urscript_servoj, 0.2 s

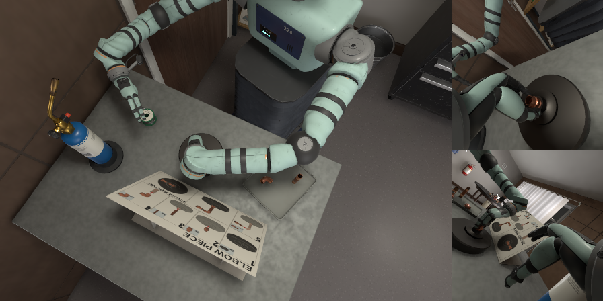R joints 45 47 -13 88 124 -71 -27, 576 -174 165, 22 53 -82, 33 75 57, 81, tips 13 -10 103, 18 89 104, 3 90 105. L joints 86 33 -72 63 149 -93 -53, 525 29 67, 0 1 -100, 53 85 0, 17, tips 13 -19 104, 13 -60 105, 5 -36 62. Torso joints 232. Base. Camera 689 314 979, -23 -22 -95, -68 74 -1
servoj([0.7925, 0.8132, -0.2209, 1.5438, 2.1625, -1.2454, -0.4687]) # right
rq_move(0) # right
set_thumb([0.013, -0.010, 0.103]) # right
set_index([0.018, 0.089, 0.104]) # right
set_middle([0.003, 0.090, 0.105]) # right
servoj([1.4929, 0.5768, -1.2506, 1.1005, 2.5920, -1.6182, -0.9286]) # left
rq_move(201) # left
set_thumb([0.013, -0.019, 0.104]) # left
set_index([0.013, -0.060, 0.105]) # left
set_middle([0.005, -0.036, 0.062]) # left
set_torso([0.232])
set_base([0.000, 0.000, 0.0000])

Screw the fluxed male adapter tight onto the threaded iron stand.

servoj([0.7921, 0.8139, -0.2210, 1.5468, 2.1613, -1.2444, -0.4669]) # right
servoj([1.4629, 0.7181, -1.2788, 1.3549, 2.3578, -1.2421, -0.6292]) # left
rq_move(200) # left
